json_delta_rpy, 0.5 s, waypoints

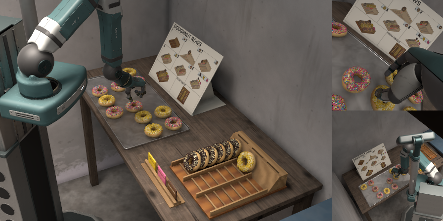R 242 399 886, -9 16 -98, 63 77 7, 20, tips 15 22 124, 15 72 125, 6 43 74. Base. Camera 836 -1047 1903, -25 78 -57, 95 31 1

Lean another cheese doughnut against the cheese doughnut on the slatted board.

{"arm": {"position": {"x": -155.2, "y": 72.1, "z": -7.2}, "rotation": {"roll": -10.5, "pitch": -3.1, "yaw": 33.7}, "thumb": {"thumb_x": 0.3, "thumb_y": 0.4, "thumb_z": 0.1}, "index": {"index_x": -0.1, "index_y": -0.3, "index_z": -0.1}, "middle": {"middle_x": -0.1, "middle_y": 0.3, "middle_z": -0.4}}}
